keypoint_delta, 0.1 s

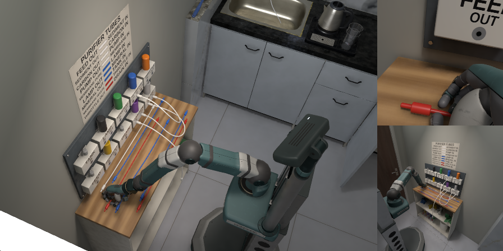R -290 1720 775, -30 86 -42, -82 0 58, 3, tips 18 34 106, 18 61 108, 6 43 74. Base. Camera 2517, 5 80 60, 100 -6 0

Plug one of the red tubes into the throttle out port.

R500502501497499501504499496t500503500i500495500m500500500 B500500500
